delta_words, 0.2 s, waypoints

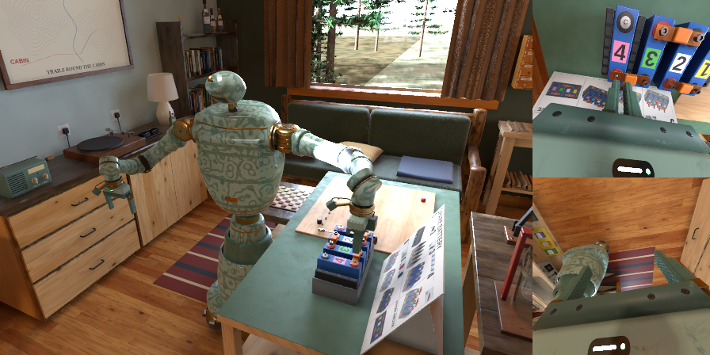R -648 754 1365, 3 100 9, -93 -1 36, 110. L 255 627 871, -1 100 0, 48 0 88, 9. Base. Camera 802, -1 41 91, 100 2 0

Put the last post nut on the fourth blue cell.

R right 0 L left 8 down 12 near 6 ccw 3 close 9 B500500500
